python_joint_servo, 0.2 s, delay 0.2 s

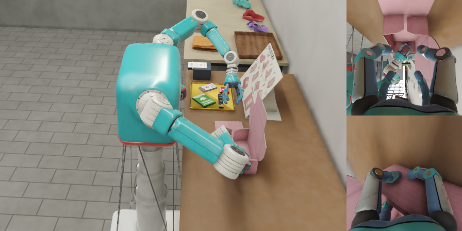R joints 64 45 -92 122 -155 77 147, 427 -155 34, 57 3 -82, -61 69 -40, 12, tips 0 -14 119, 15 0 119, 0 11 117, -10 0 119. L joints 80 77 -94 118 -42 32 67, 394 166 182, 0 -75 -66, 70 47 -54, 64, tips 0 39 123, 39 0 123, 0 -39 123, -39 0 123. Torso joints 467. Base. Camera 91 -1432 1174, 1 83 -56, 100 1 2
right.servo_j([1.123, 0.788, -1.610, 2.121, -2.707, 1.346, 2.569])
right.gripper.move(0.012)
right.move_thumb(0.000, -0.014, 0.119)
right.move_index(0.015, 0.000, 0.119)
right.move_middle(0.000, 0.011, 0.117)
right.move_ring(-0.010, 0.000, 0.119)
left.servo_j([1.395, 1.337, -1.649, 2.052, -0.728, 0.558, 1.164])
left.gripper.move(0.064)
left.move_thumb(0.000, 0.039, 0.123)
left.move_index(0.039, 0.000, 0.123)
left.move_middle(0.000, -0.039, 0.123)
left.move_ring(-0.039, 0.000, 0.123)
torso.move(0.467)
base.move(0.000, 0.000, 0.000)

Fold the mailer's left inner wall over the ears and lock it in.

right.servo_j([1.114, 0.778, -1.617, 2.111, -2.729, 1.357, 2.581])
right.gripper.move(0.000)
right.move_thumb(0.000, 0.005, 0.105)
right.move_index(-0.015, 0.000, 0.094)
right.move_middle(0.000, -0.015, 0.096)
right.move_ring(0.021, 0.000, 0.091)
left.servo_j([1.487, 1.317, -1.801, 2.032, -0.913, 0.575, 1.295])
left.gripper.move(0.041)
left.move_thumb(0.000, 0.027, 0.123)
left.move_index(0.027, 0.000, 0.123)
left.move_middle(0.000, -0.027, 0.123)
left.move_ring(-0.027, 0.000, 0.123)
